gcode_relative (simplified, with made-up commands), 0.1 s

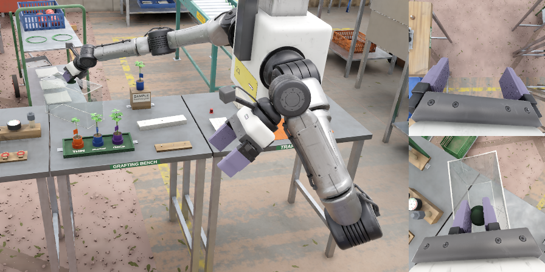R 630 -721 197, 51 -50 -71, -70 -71 0, 23. L 301 482 527, 70 -1 -71, -9 -99 -7, 94. Camera 547 1211 1020, -23 -83 -51, -97 24 5

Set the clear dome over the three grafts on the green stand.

T1 G91 G1 X-0.3 Y0.8 Z11.1 A0.0 B0.0 C0.0 S16.7
